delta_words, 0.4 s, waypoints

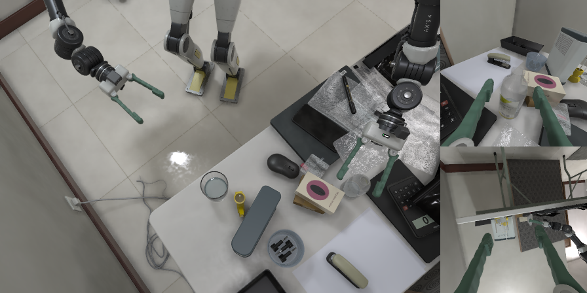R -290 940 459, 79 21 -58, 59 0 81, 92. L 313 901 194, -44 38 -81, -88 0 48, 86. Camera 985, -7 94 32, 100 7 0

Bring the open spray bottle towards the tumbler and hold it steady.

R right 0 L left 4 down 3 near 8 tipaway 0
